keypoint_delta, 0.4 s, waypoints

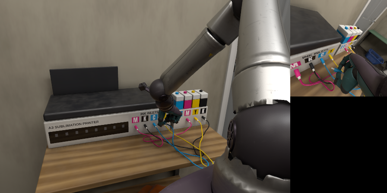R 88 408 739, -16 98 13, 67 1 75, 0, tips 17 36 105, 19 56 107, 7 45 63, -10 42 56, -22 42 51. Base. Camera 1296, 1 35 94, 100 -2 0

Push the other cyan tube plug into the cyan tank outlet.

R575512536513501516522501504t502515491i503485491m500500500r500500500l501499501 B500500500
